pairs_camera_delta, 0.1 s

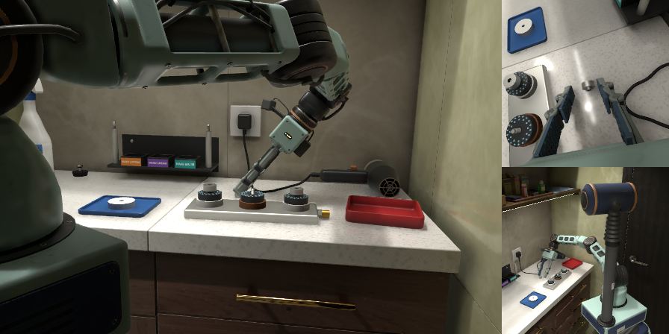R -12 38 928, -64 73 24, 17 -17 97, 47. Base. Camera 1107, 2 -98 -19

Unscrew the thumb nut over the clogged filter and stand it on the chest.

position x=-5 y=-13 z=-2 rotation rx=-0.8 ry=+0.6 rz=-3.5 grip=-1 | base forward=+0 left=+0 turn_left=+0.0
